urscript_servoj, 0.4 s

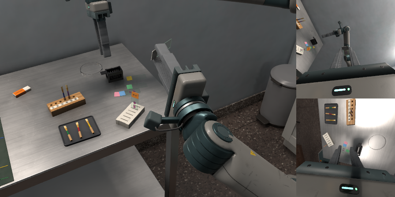R joints 75 64 -56 54 90 -104 -5, 610 -645 154, 3 30 -95, -8 -95 -31, 35. L joints 58 -2 -48 77 -62 48 -156, 596 -298 321, -19 -98 12, -7 13 99, 26. Torso joints 663. Camera 889 207 678, -35 -69 -64, -88 47 -2
servoj([1.3152, 1.1096, -0.9788, 0.9365, 1.5757, -1.8149, -0.0807]) # right
rq_move(184) # right
servoj([1.0056, -0.0355, -0.8457, 1.3447, -1.0811, 0.8313, -2.7312]) # left
rq_move(204) # left
set_torso([0.663])

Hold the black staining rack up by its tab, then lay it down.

servoj([1.2581, 1.1128, -1.1093, 0.9954, 1.3711, -1.6402, -0.0476]) # right
rq_move(207) # left
